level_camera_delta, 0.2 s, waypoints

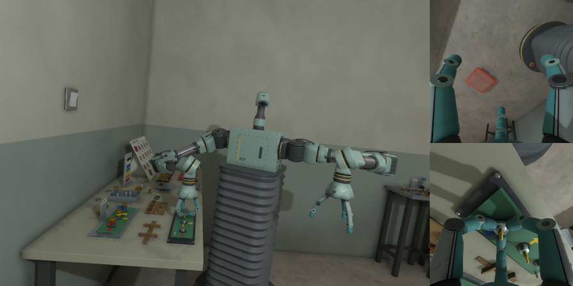R -87 469 1069, 0 100 0, 40 1 -91, 19, tips 0 -18 132, 15 9 133, -16 9 132. L 503 338 881, 0 100 0, -93 0 37, 142, tips 0 82 147, 71 -41 147, -71 -41 147. Base. Camera 488, 1 11 99, 99 -11 0

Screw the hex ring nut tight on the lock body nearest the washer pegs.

R500500500500500500497t500499500i500500500m500500500 L500500500 B500500500
